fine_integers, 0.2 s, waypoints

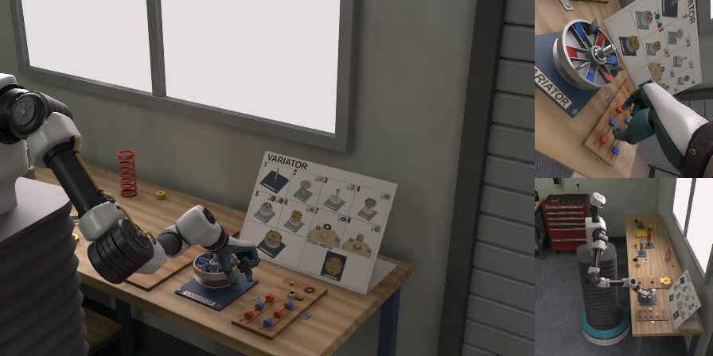R 314 -484 84, -3 -39 -92, 100 -2 -3, 24, tips 15 19 125, 15 72 125, 7 44 75, -10 40 66, -22 39 60. Base. Camera -1043 -1230 1028, 82 41 -40, 45 -89 0
31370,-48361,8441,20232,20009,-4374,2430,1504,1875,12452,1522,7245,12548,653,4366,7480,-987,4049,6623,-2161,3937,5983,0,0,0

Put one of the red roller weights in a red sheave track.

28242,-49931,5941,20513,18076,-5685,1673,1509,2229,12448,1521,6927,12544,642,4388,7535,-1000,4050,6577,-2112,3881,6036,20,-31,8
